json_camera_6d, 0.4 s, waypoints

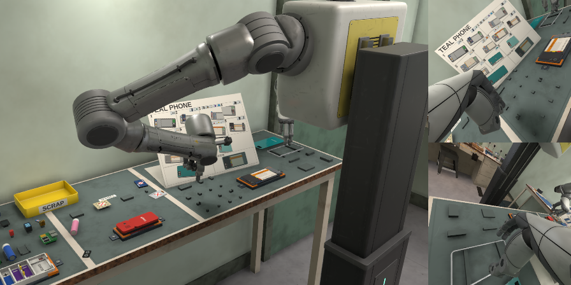R 313 -17 1764, -1 93 37, -9 36 -93, 63, tips 12 11 134, 25 91 135, 7 91 135, -11 43 71. L -54 114 1334, -2 93 37, 25 36 -90, 0, tips 23 -48 87, 19 -52 135, 6 -47 80, -11 -43 72. Base. Camera 697, 2 -93 -37
{"right": {"position": [0.313, -0.017, 1.764], "rotation": [0.996, 0.044, -0.077, -0.087, 0.364, -0.927], "gripper": 0.063, "thumb": [0.012, 0.011, 0.134], "index": [0.025, 0.091, 0.135], "middle": [0.007, 0.091, 0.135], "ring": [-0.011, 0.043, 0.071]}, "left": {"position": [-0.054, 0.114, 1.334], "rotation": [0.969, -0.077, 0.235, 0.246, 0.360, -0.900], "gripper": 0.000, "thumb": [0.023, -0.048, 0.087], "index": [0.019, -0.052, 0.135], "middle": [0.006, -0.047, 0.080], "ring": [-0.011, -0.043, 0.072]}, "base": [0.000, 0.000, 0.000]}

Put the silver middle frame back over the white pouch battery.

{"right": {"position": [0.303, -0.016, 1.764], "rotation": [0.932, -0.119, 0.341, 0.361, 0.342, -0.867], "gripper": 0.064, "thumb": [0.012, 0.011, 0.133], "index": [0.025, 0.091, 0.135], "middle": [0.007, 0.091, 0.135], "ring": [-0.011, 0.044, 0.071]}, "left": {"position": [-0.054, 0.114, 1.334], "rotation": [0.969, -0.077, 0.234, 0.246, 0.359, -0.900], "gripper": 0.000, "thumb": [0.023, -0.048, 0.087], "index": [0.018, -0.052, 0.135], "middle": [0.006, -0.047, 0.080], "ring": [-0.011, -0.044, 0.072]}, "base": [0.000, 0.000, 0.000]}
